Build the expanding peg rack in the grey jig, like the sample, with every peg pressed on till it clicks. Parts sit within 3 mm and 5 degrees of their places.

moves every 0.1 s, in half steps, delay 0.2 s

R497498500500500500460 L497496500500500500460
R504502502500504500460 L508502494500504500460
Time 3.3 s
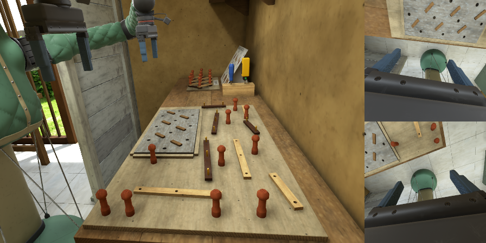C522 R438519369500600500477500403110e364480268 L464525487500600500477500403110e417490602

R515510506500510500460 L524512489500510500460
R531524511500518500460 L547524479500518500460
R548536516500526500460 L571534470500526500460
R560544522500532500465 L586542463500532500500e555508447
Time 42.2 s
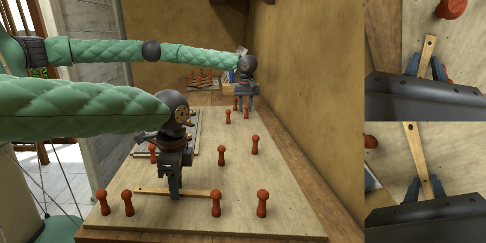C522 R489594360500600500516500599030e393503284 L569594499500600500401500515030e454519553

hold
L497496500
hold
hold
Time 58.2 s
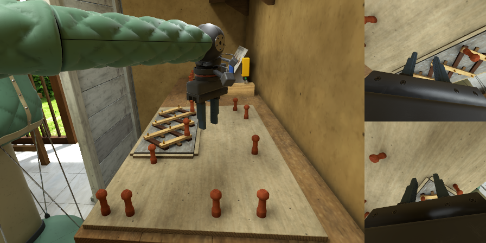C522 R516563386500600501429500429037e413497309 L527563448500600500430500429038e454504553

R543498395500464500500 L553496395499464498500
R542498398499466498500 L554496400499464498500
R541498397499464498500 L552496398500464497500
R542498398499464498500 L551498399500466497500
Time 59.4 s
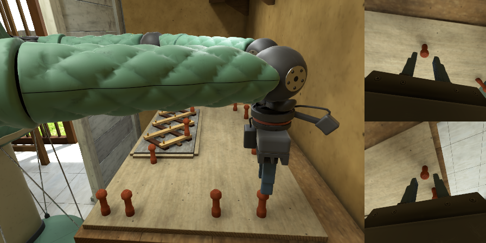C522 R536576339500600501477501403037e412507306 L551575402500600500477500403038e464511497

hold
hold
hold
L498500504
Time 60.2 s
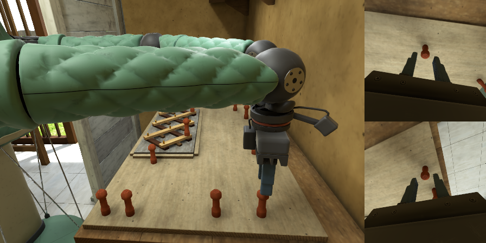C522 R536575340500600501477501403037e412507307 L551575403500600500477500403038e464511497

hold
R497498502 L497498502
R497508502 L496508501
R497520502 L496520501
R498530501 L496532501e497524467
R498534501 L497536502
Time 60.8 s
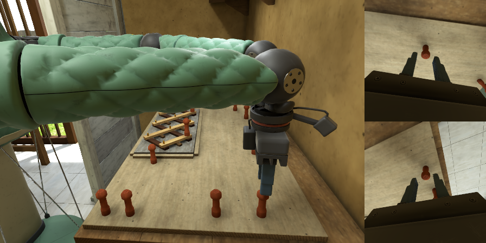C522 R536577340500600501477501403037e412508307 L551577403500600500477500403038e464512497

R497528502 L497530502
R496518501 L497518502
L497504502
R497498502
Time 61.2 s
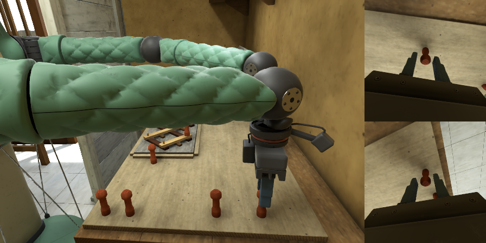C522 R536584340500600501477501403037e412511307 L551584403500600500477500403038e464515496

R498494504497500500462 L497496502498500501462
hold
R498496501500500500500 L500498503500500500500
L498496501
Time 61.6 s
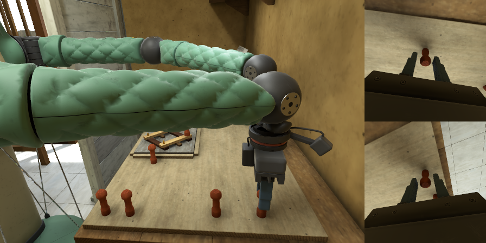C522 R535585340500600500477500403037e413511307 L551584403500600500477500403036e464515496

hold
hold
hold
hold
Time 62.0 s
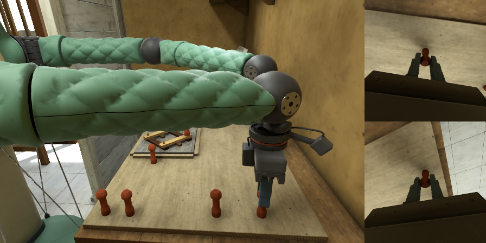C522 R535585340500600500477500403022e412511307 L551585403500600500477500403023e464515496

hold
R496496501
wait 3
R497476505 L497478505
R493454511 L493460508
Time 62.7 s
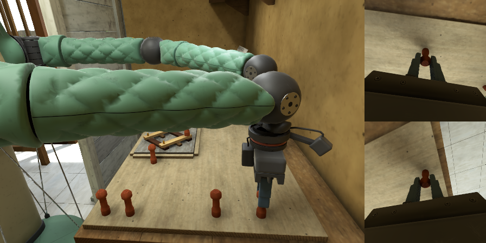C522 R535585339500600500477500403022e412511307 L551585403500600500477500403023e464515496

R480430523 L482436519
R465422543e504470505 L467428533
R449428565e500470500 L452430555e501474560
R438450579e498482497 L439448568e494482576
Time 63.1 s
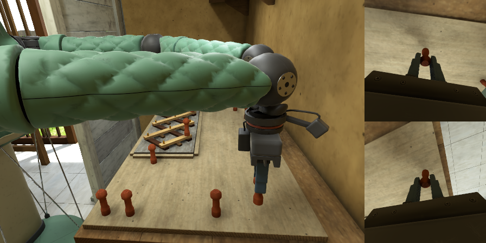C522 R532573344500600500477500403022e410505304 L548574406501600500477500403023e464510504

R432472589 L432468579e490492591
R431486590 L429484578e488500588
R429496591 L428494580
R426496594 L426496581
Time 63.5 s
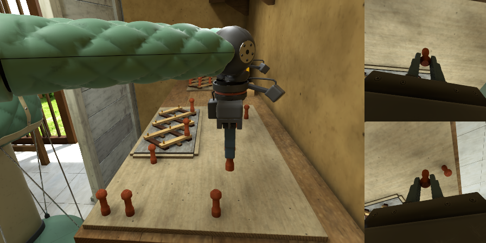C522 R518566361500600500477500403022e406500300 L534566421501600500477500403023e462505526

R426500591 L425500582
R428498590 L426498581e473506585
R426500591 L425498582
R426500591e516500520 L425500579
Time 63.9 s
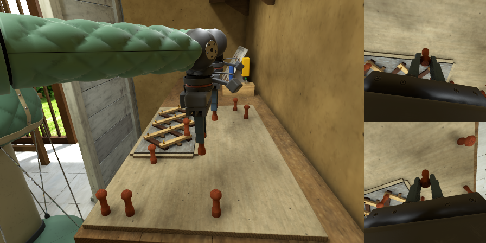C522 R503566380500600500477500403022e406499299 L519566438501600500477500403023e456504548

R426500591 L430500575
R429496588 L438498564
R431496584 L451498548
R437498575 L466500532
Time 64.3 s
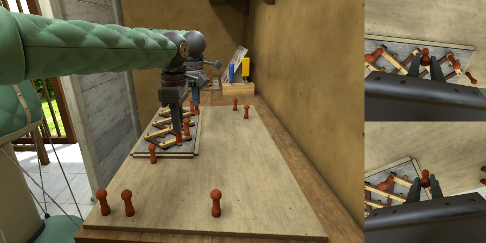C522 R488566399500600500477500403022e408497302 L505566453501600499477500403023e447505566

R452498558 L484498515
R467498539 L494498505
R482498516
R491498505
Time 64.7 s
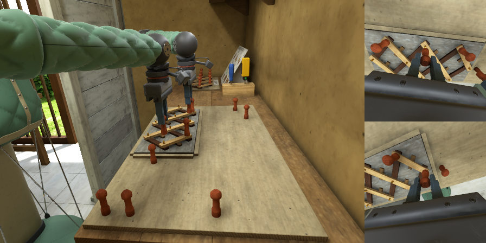C522 R478566412500600500477500403022e411497306 L501566458500600500477500403023e445505571

hold
R497496500
hold
hold
L496496495
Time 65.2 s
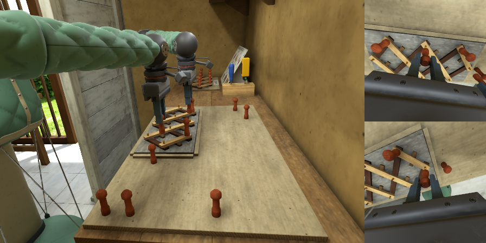C522 R477566413500600500477500403022e411497306 L501566458500600500477500403023e445505571

R498498497 L495494494
hold
R498496497
hold
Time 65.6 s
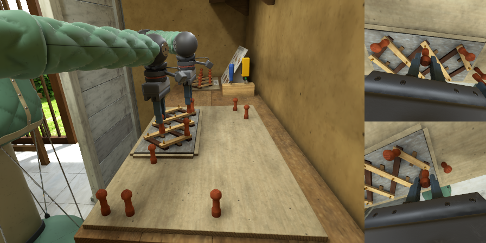C522 R478566413500600500477500403022e411497306 L501566457500600500477500403023e445505571

hold
R497512500 L499512498e507508489
R497526500 L500526500e505512491
R499532498e509522511 L498532501
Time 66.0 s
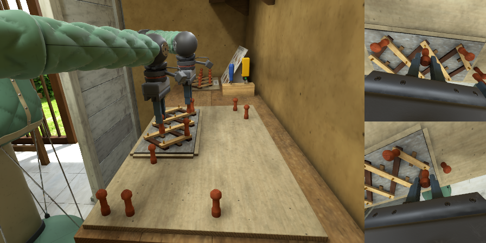C522 R478566413500600500477500403022e411497306 L501566457500600500477500403023e445505571

R499528498e509520511 L498528501
R500514500e509514511 L499516498
R494518499 L496516498
R496518498 L496516498
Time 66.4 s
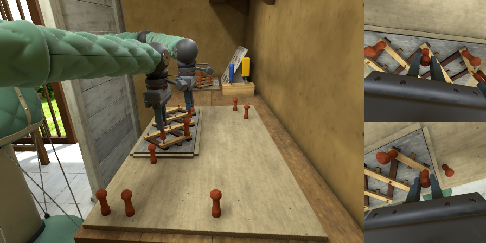C522 R478572413500600500477500403022e412499307 L501573458500600500477500403023e445507571

R499514498 L497514500
R499520498 L497520500
R499522498 L497522500
R499520498 L499522498
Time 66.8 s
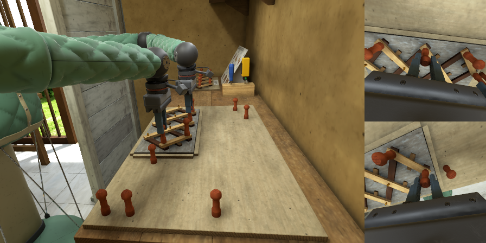C522 R478575413500600500477500403022e412501307 L501575458500600500477500403023e445509571

hold
hold
hold
R497506500 L497504500
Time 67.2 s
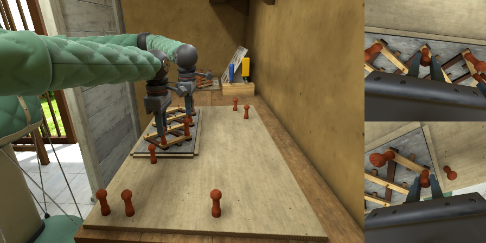C522 R478577413500600500477500403023e412502307 L501577458500600500477500403023e445510571

R497500500500500500515 L497498500500500500515
R497498500 L497496500
hold
hold
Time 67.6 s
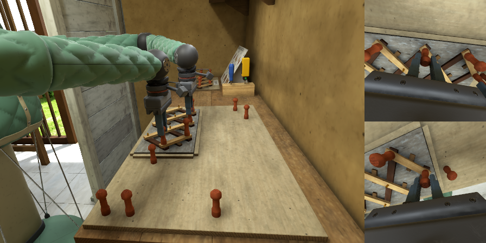C522 R478577413500600500477500403026e412502307 L501577458500600500477500403038e445510571

R494490499 L494490499
R496476498 L496476498
R499458496 L496458495
R505440481 L490440480
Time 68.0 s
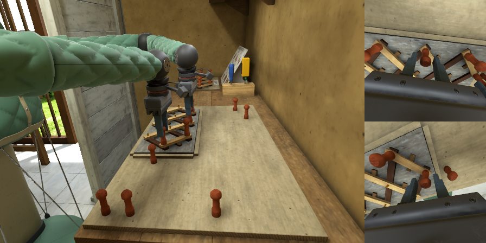C522 R478576413500600500477500403038e412501306 L501576458500600500477500403038e445509571

R515434460 L478434462
R528450432 L463450433e528478448
R539474411 L454474412
R544494400e478506472 L449492400
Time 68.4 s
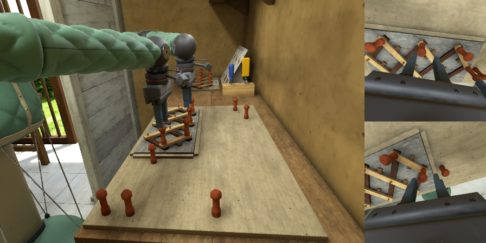C522 R480564408500600500477500403038e408496302 L498565453500600499477500403038e447504567

R545498399 L448498401
R543496403 L448498404e536506416
R544494404 L448496404e533498416
R543496403 L446496402500500500500
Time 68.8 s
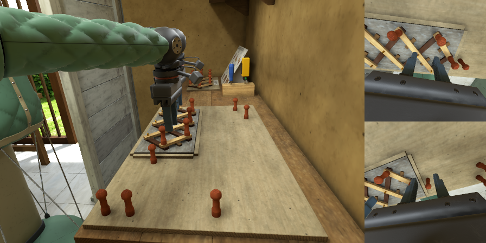C522 R490563387500600500477500403038e402496295 L488563432500600500477500403038e454503552

R544500400 L445500401
R545496401 L450500404
R545498401 L451506409e522512409
R544500404 L459528425e516518424
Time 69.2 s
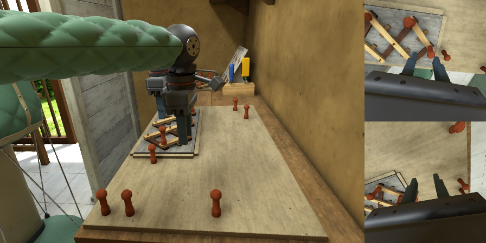C522 R500563367500600500477500403038e398498290 L478563412500600500477500403038e460503534

R541506410e505518503 L471550449
R533528426 L483554475
R525546450 L494536492
R511556476 L498524504
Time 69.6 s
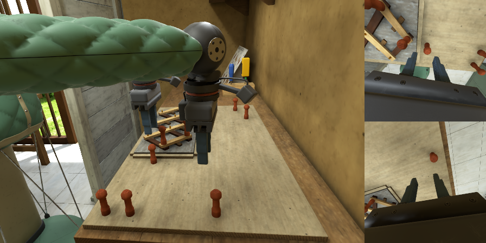C522 R509565346500600501477501403038e396500288 L470571397500600501477501403038e462505523

R504540492
R498518501
hold
hold
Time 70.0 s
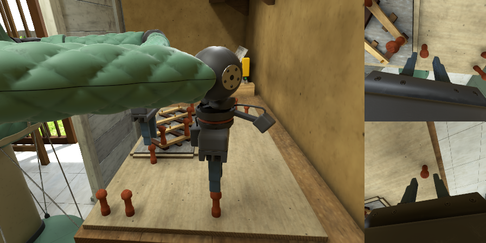C522 R512575341500600500477500403038e396504288 L470575397500600500477500403038e462508523

hold
hold
hold
R498498504 L498498504
R499496506 L499498506
